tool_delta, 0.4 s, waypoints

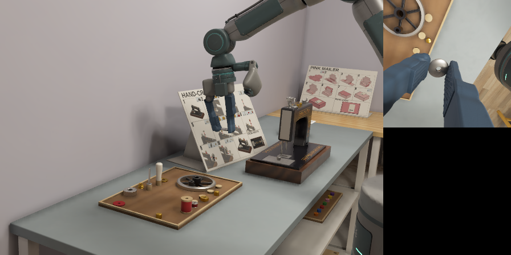R 124 304 1311, 17 98 -7, 92 -18 -35, 25. Base. Camera 521, 1 23 97, 100 -5 0

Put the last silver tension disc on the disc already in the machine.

R648556448500494533497
